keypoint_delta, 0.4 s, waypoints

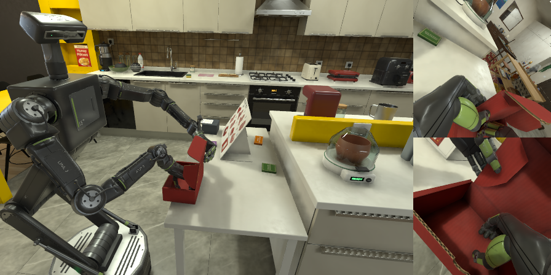R -89 637 805, 1 100 1, 99 -1 12, 36, tips 16 24 124, 21 75 125, 4 74 125, -12 77 121, -27 80 109. L 6 522 890, -21 21 -96, -96 -23 15, 1, tips 15 -30 123, 21 -45 124, 2 -48 124, -12 -50 121, -28 -50 110. Base. Camera 1394, 1 43 90, 100 -2 0

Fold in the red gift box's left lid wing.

R495517498477499495520500499t500482501i500504500m499504501l500500500 L498500503496499501505502500t501503500i500496500m502496500r501496500l501500499 B500500500
